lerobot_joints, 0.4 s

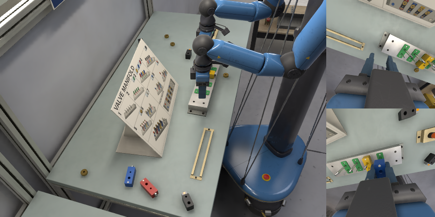R joints 10 -25 134 0 -109 37, 268 -248 136, 0 0 -100, -73 -68 0, 28. L joints -35 12 99 0 -110 4, 426 -23 141, 0 0 -100, -50 -86 0, 38. Torso joints 831. Base. Camera 866 688 953, -24 -64 -73, -90 43 -9
{"right_j1.pos": 9.6, "right_j2.pos": -25.3, "right_j3.pos": 134.2, "right_j4.pos": -0.1, "right_j5.pos": -108.7, "right_j6.pos": 37.2, "right_grip.pos": 30, "left_j1.pos": -34.6, "left_j2.pos": 11.8, "left_j3.pos": 98.8, "left_j4.pos": -0.1, "left_j5.pos": -110.4, "left_j6.pos": 4.4, "left_grip.pos": 40, "t1.pos": 830.6, "forward.pos": 0.0, "left.pos": 0.0, "turn_left.pos": 0.0}

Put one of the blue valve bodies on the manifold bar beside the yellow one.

{"right_j1.pos": 8.1, "right_j2.pos": -26.6, "right_j3.pos": 133.5, "right_j4.pos": 0.1, "right_j5.pos": -106.8, "right_j6.pos": 35.5, "right_grip.pos": 0, "left_j1.pos": -34.7, "left_j2.pos": 11.7, "left_j3.pos": 98.9, "left_j4.pos": -0.1, "left_j5.pos": -110.4, "left_j6.pos": 4.4, "left_grip.pos": 40, "t1.pos": 830.6, "forward.pos": 0.0, "left.pos": 0.1, "turn_left.pos": 0.0}
